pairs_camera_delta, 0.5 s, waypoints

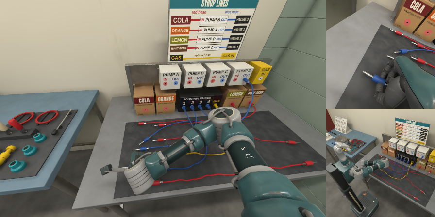R -137 277 546, -26 76 60, -3 -63 78, 4, tips 18 32 106, 18 59 107, 6 44 72, -10 40 64, -21 40 57. Base. Head -6 41. Camera 567, 0 -75 -66

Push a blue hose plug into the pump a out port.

position x=+4 y=-41 z=-30 rotation rx=-0.6 ry=+0.8 rz=+1.4 grip=-4 thumb thumb_x=+2 thumb_y=+23 thumb_z=-13 index index_x=+5 index_y=-22 index_z=-15 middle middle_x=+0 middle_y=+0 middle_z=-6 ring ring_x=+0 ring_y=+0 ring_z=-5 little little_x=+0 little_y=+1 little_z=-4 | base forward=+0 left=+0 turn_left=+0.0 | head pan=+0.0 tilt=+0.1
